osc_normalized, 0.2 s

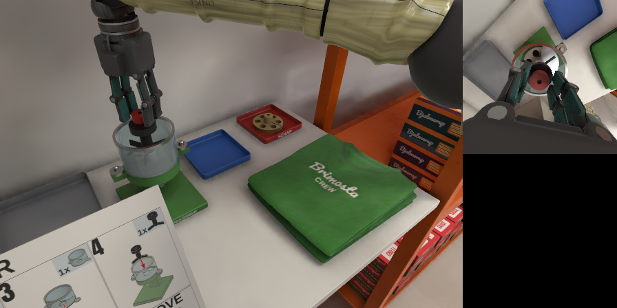R 856 58 259, 0 1 -100, -69 -72 -1, 42. Base. Camera 314 109 558, 71 -32 -63, -43 -90 -2

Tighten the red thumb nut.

[0.001, 0.000, 0.002, 0.000, -0.003, 0.613, 0.25, 0.000, 0.000, 0.000]
